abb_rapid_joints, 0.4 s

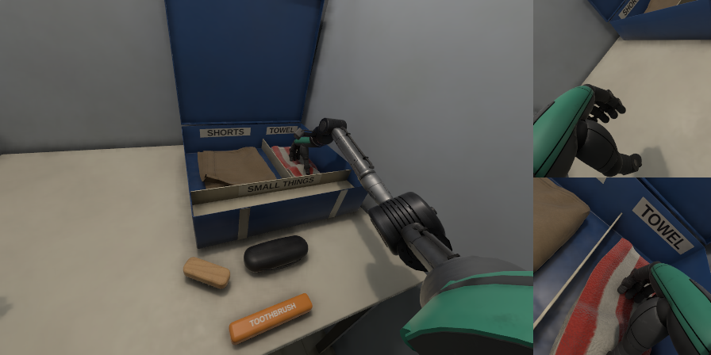R joints 66 45 -19 53 48 -65 -7, 685 -516 30, 0 0 -100, 99 -12 0, 91, tips 9 -26 117, 21 80 126, 4 80 125, -12 81 122, -28 83 110. L joints 32 41 4 129 62 -92 -2, 492 227 133, 11 -6 -99, -82 56 -13, 62, tips 15 -8 124, 21 -85 126, 4 -86 125, -13 -86 122, -28 -88 109. Torso joints 144. Base. Head -30 24. Camera 196 -46 434, 66 -46 -60, -48 -87 13
T_ROB_R: MoveAbsJ [66.1,44.8,-18.8,53.3,48.1,-65.3,-7.4], vmax, fine, tool0;
T_ROB_R: g_MoveTo 90.9;
T_ROB_R: Set_thumb [9.5,-25.8,116.6];
T_ROB_R: Set_index [20.9,80.3,125.6];
T_ROB_R: Set_middle [4.3,79.8,124.9];
T_ROB_R: Set_ring [-12.2,80.6,122.0];
T_ROB_R: Set_little [-28.0,82.8,109.6];
T_ROB_L: MoveAbsJ [32.1,41.1,4.4,128.8,61.6,-91.6,-2.3], vmax, fine, tool0;
T_ROB_L: g_MoveTo 62.5;
T_ROB_L: Set_thumb [15.1,-8.1,124.3];
T_ROB_L: Set_index [21.0,-85.4,125.5];
T_ROB_L: Set_middle [4.0,-85.6,124.9];
T_ROB_L: Set_ring [-12.6,-85.9,121.8];
T_ROB_L: Set_little [-27.7,-87.8,109.5];
Set_torso [144.2];
Set_base [0.0,0.0,0.0];
Set_head [-29.9,24.0];

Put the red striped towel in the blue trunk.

T_ROB_R: MoveAbsJ [70.0,42.5,-19.9,47.7,47.0,-64.0,-9.5], vmax, fine, tool0;
T_ROB_R: Set_thumb [9.2,-26.7,115.8];
T_ROB_R: Set_index [20.9,79.7,125.7];
T_ROB_R: Set_middle [4.3,80.0,125.0];
T_ROB_R: Set_ring [-12.2,80.1,122.0];
T_ROB_R: Set_little [-27.9,82.8,109.6];
T_ROB_L: g_MoveTo 62.6;
T_ROB_L: Set_thumb [15.0,-7.4,124.1];
T_ROB_L: Set_index [21.4,-85.9,125.4];
T_ROB_L: Set_middle [4.5,-85.5,124.6];
T_ROB_L: Set_ring [-12.4,-85.2,121.7];
T_ROB_L: Set_little [-27.4,-87.9,109.1];
Set_base [-0.2,0.1,0.0];
